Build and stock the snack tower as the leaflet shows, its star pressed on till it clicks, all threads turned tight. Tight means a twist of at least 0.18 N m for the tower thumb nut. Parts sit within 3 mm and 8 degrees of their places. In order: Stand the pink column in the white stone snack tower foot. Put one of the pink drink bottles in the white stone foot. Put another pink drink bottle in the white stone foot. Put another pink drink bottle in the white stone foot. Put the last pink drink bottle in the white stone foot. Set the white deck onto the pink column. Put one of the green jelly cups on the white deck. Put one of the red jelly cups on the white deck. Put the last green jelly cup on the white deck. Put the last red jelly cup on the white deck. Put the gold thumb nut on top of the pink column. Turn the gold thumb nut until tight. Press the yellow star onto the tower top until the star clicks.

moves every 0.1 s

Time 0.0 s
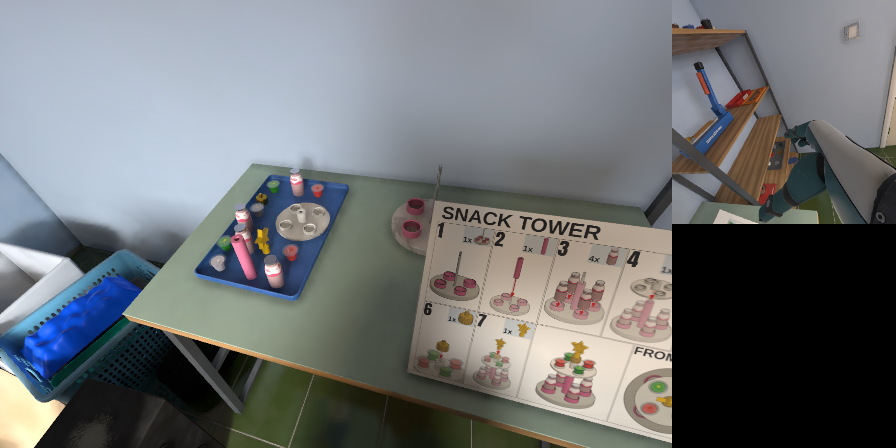C544 R625552260537556574590499456096t515488623i521606624m504606625r487607622l472604602e582499161 E530536

R499499499
E489501
E464505
E434509
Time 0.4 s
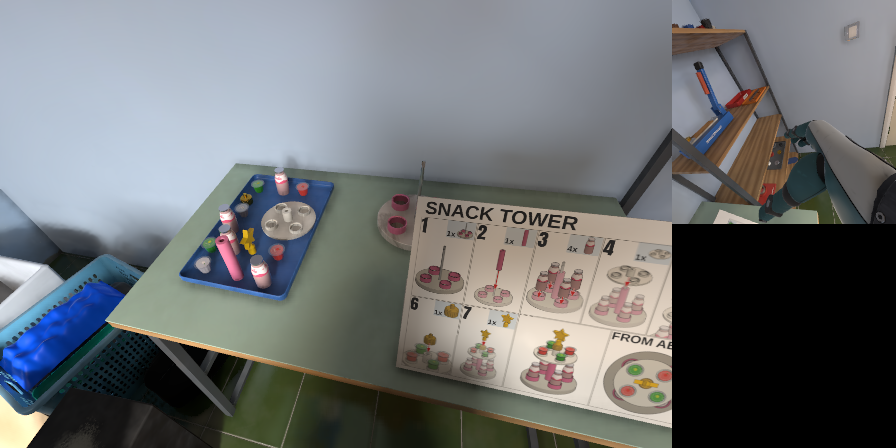C545 R622552271531556577593499463096t515488623i521606624m504606625r487607622l472604602e587499168 E526537

E413512
E412512
E434510
hold
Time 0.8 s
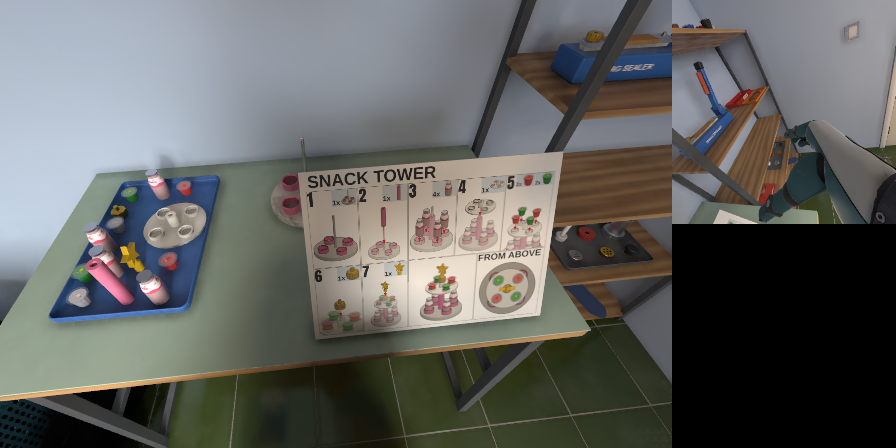C548 R599550309503556583600499497096t515488623i521606624m504606625r487607622l472604602e601497201 E506540

hold
hold
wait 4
Rm500498500
Ri498500500m500481499r500489501l500498501
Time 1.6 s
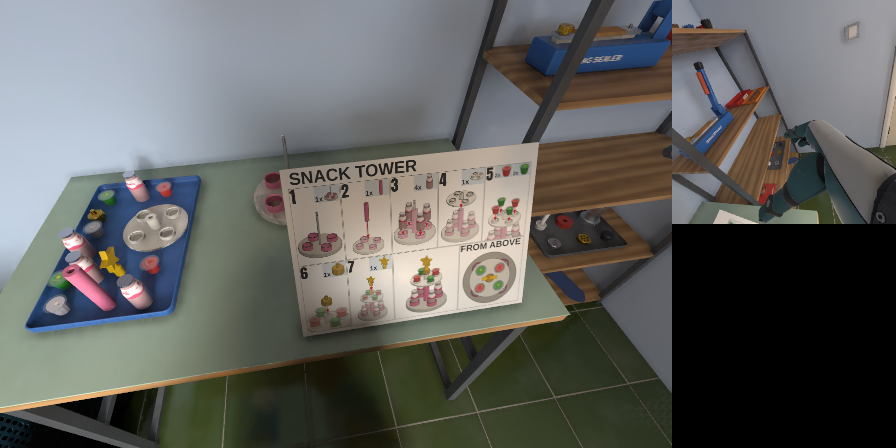C549 R597550312501556583600499500096t515488623i521606624m504606625r487607622l472604602e602497205 E504540

Ri496500500m500456485r500458494l502476507
Ri495500500m502444462r502436467l506446496
Ri496500500m502457456r503447447l507438468
Rm502480467r502475452l504460454
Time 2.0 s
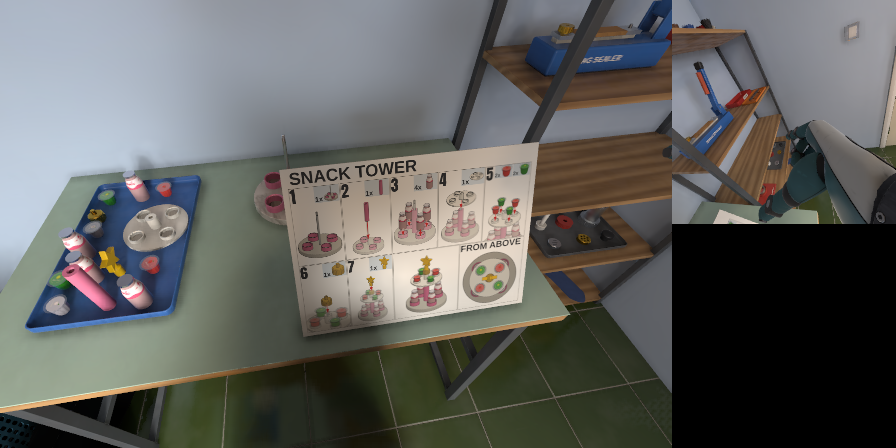C549 R597550312501556583600499500074t515488623i516605624m505548592r489544593l477552599e602497205 E504540

Rl502487464
Rm500498493
Rm500500495r500500498
Rl501500498 B500501503
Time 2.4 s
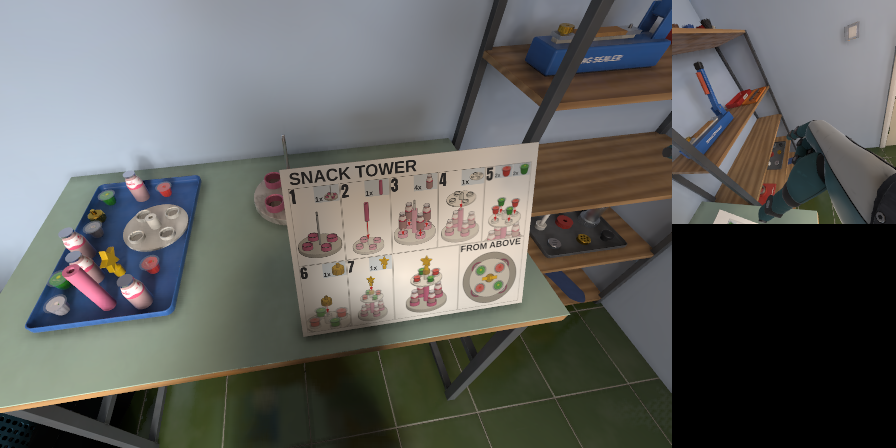C549 R597550312501556583600499500071t515488623i515605624m506543576r490540567l479539563e602497205 E504540

B499505511
Rr500500499l500500498 B497510521
Rl500500498 B496514532
B494518542
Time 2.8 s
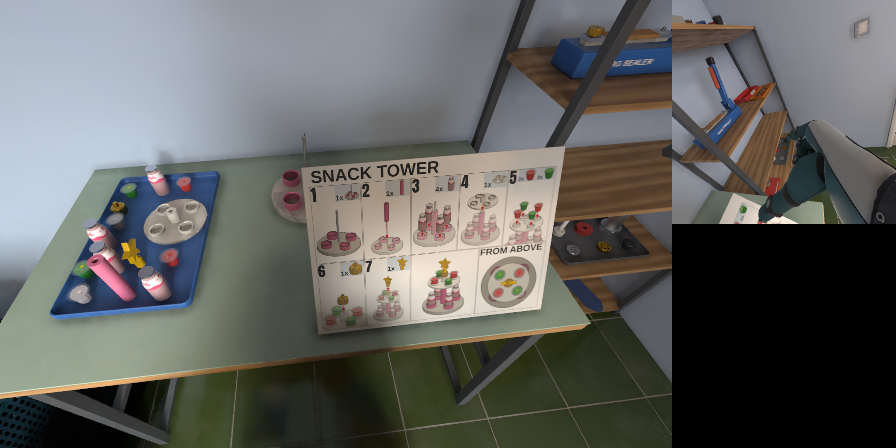C549 R596550312501556583600499500072t515488623i515605624m506543574r490540566l479539561e600496205 E504540

Rl500500498 B493523551
B492526559
B491529566
B490532572
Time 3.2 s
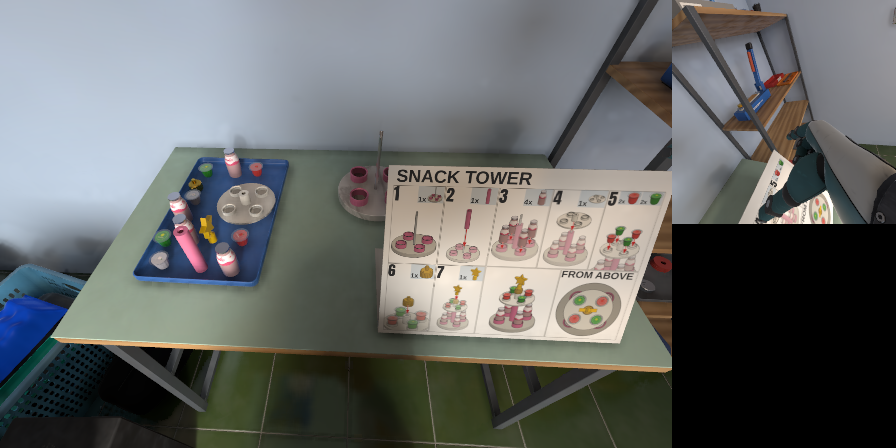C549 R596550312501556583600499500072t515488623i515605624m506543574r490540566l478539560e601497204 E504540

B489533574
B488534577
B489534578
R500499497 B489533578
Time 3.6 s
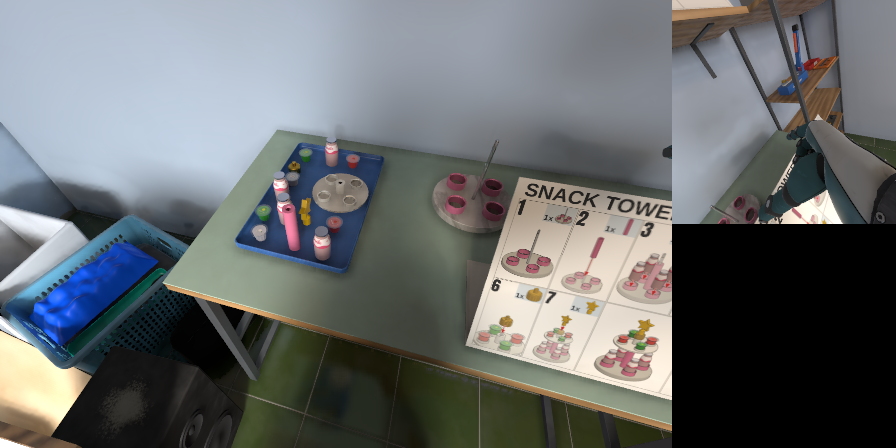C549 R597550312501556583600499500072t515488623i515605624m506543574r490540566l478539559e602497204 E504540

B489533576
B489532573
B490530567
B492526560
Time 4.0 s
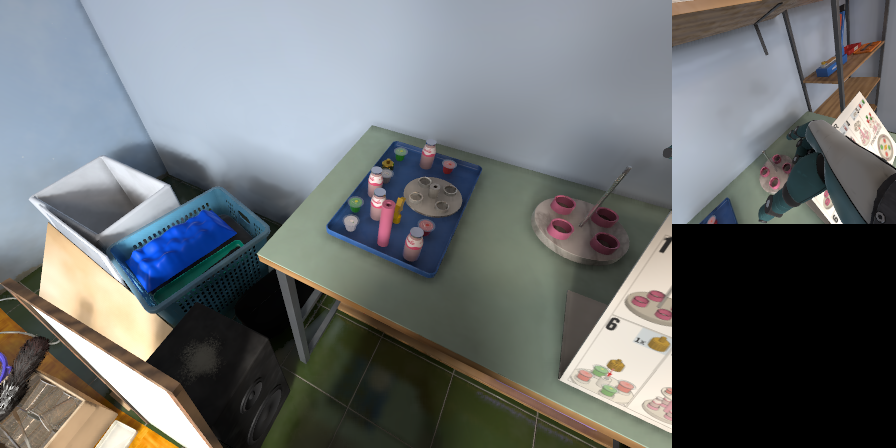C549 R597550312501556583600499500072t515488623i515605624m506543574r490540566l478539559e603498204 E504540

B493523554
B493520545
B494516536
B497511525
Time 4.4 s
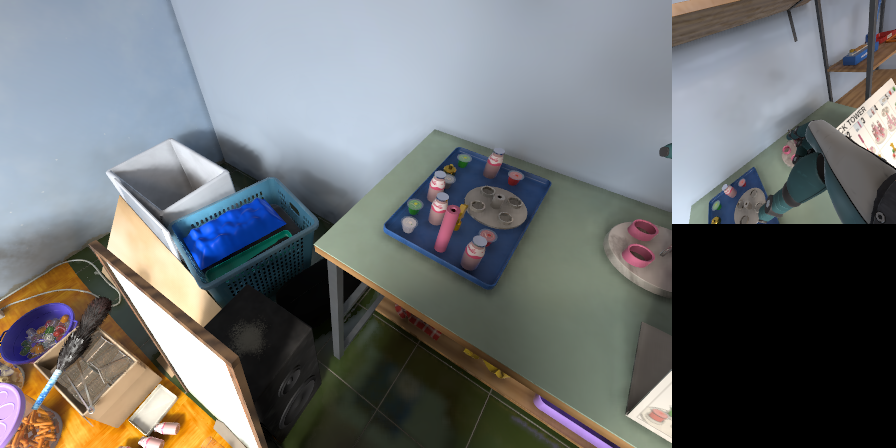C549 R596550313501556583600499500072t515488623i515605624m506543574r490540566l478539559e597495206 E504540

B499506514
hold
hold
hold
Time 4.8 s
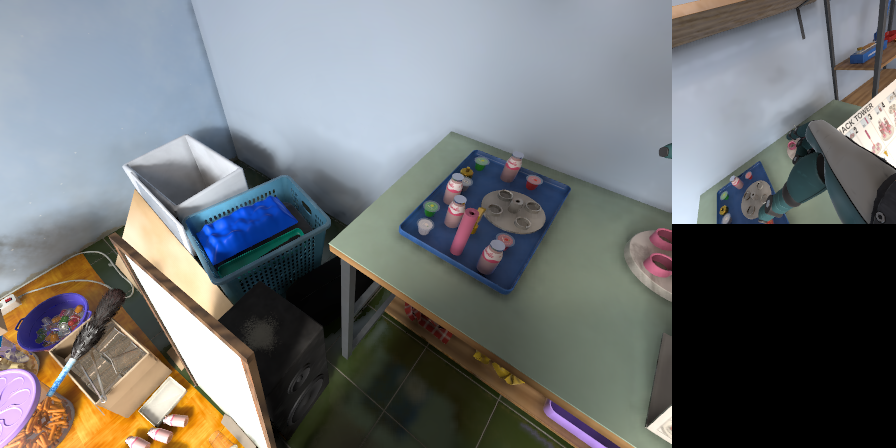C549 R596550313501556583600499500072t515488623i515605624m506543574r490540566l478539559e597495207 E504540

R494498500
hold
R494498501
hold
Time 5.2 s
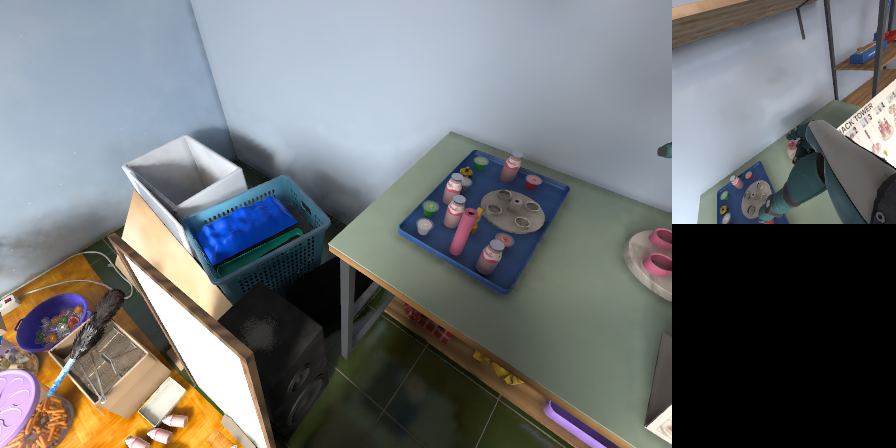C549 R595550313501556583600499500072t515488623i515605624m506543574r490540566l478539559e595493207 E504540

hold
hold
hold
E495499
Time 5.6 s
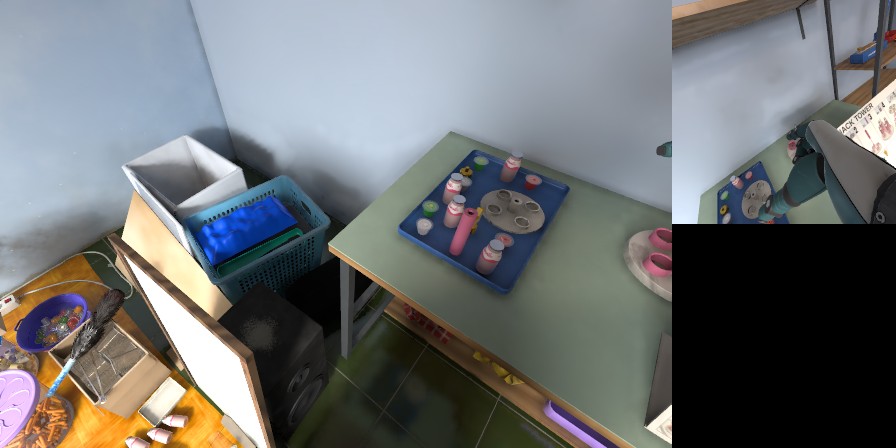C549 R595550313501556583600499500072t515488623i515605624m506543574r490540566l478539559e595493207 E504540

E475495
E449491
E432489
E436490
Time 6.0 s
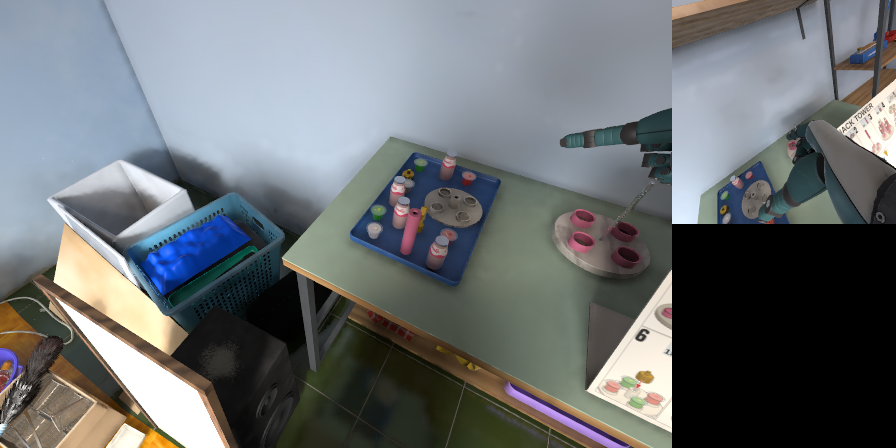C547 R575551331484556581598499520072t515488623i515605624m506543574r490540566l478539559e597493227 E492538

E458494
hold
hold
hold
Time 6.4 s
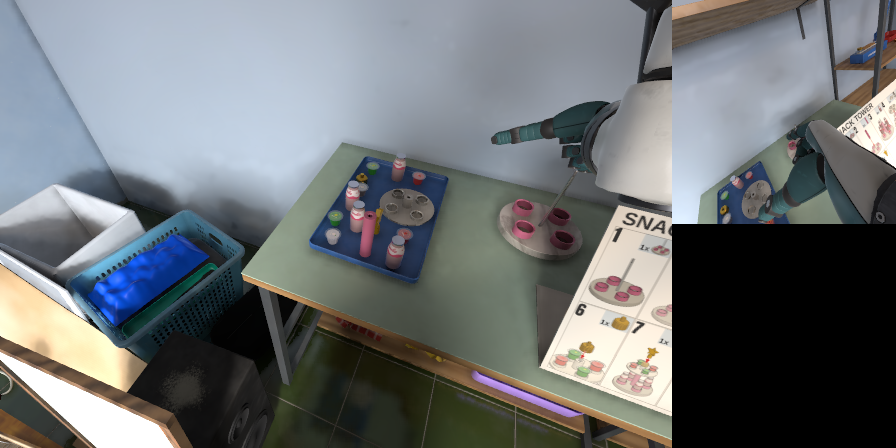C546 R564551338475556579595499530072t515488623i515605624m506543574r490540566l478539559e596494237 E486537

hold
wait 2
R494494503502501505500
R493489508504501511500
R492485510506501515500
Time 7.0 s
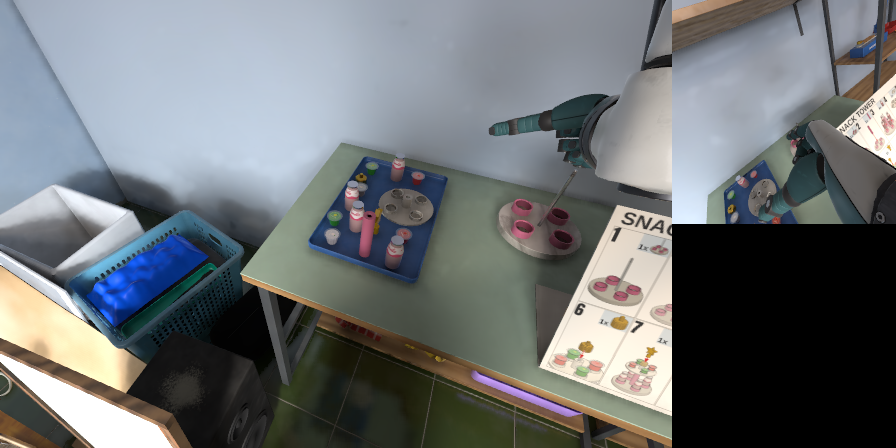C546 R563549340472552581595505530072t515488623i515605624m506543574r490540566l478539559e596494237 E486537

R493483511506501517500
R493481511506501517500
R492481511507501517500
R493480510507501517500
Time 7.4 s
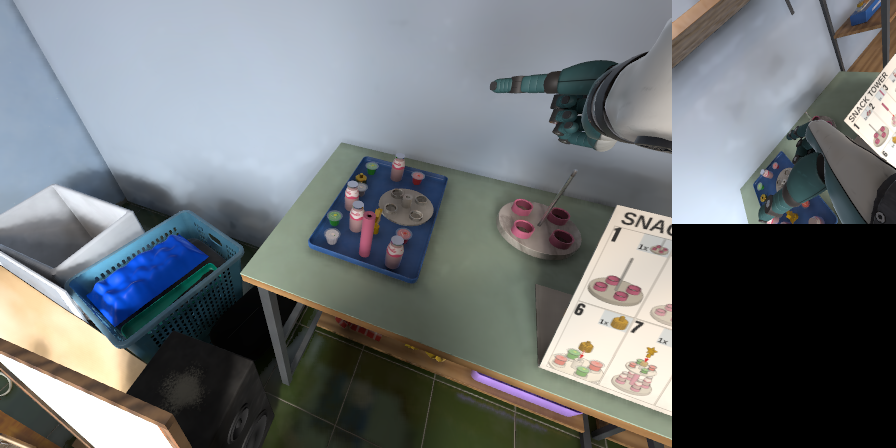C546 R560541345462536585592526529072t515488623i515605624m506543574r490540566l478539559e598496236 E486537

R494479510507501518500
R495478510506501518500
R496477510506501517500
R497476509507501517500
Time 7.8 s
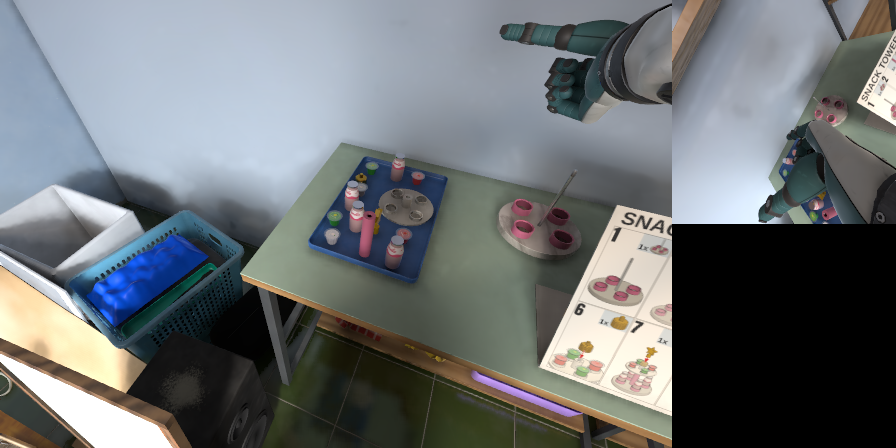C546 R559532350457518589583547531072t515488623i515605624m506543574r490540566l478539559e599497236 E486537

R497477507507500517500
R498479506506500515500
R499482505505500512500
R498488503503500507500
